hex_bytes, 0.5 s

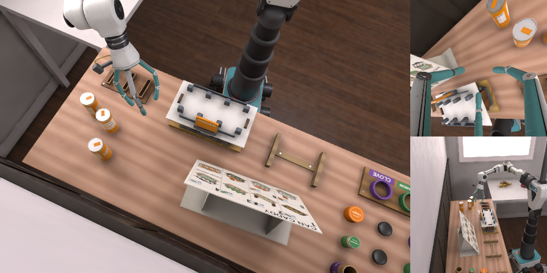R -140 809 399, 23 87 -44, -14 47 87, 75, tips 0 -44 199, 38 22 199, -38 22 200. Base. Camera 991, 7 94 34, 100 -7 0

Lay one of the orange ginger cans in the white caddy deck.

8EB8367E68088ACC69918800800800800800800800800800800800800
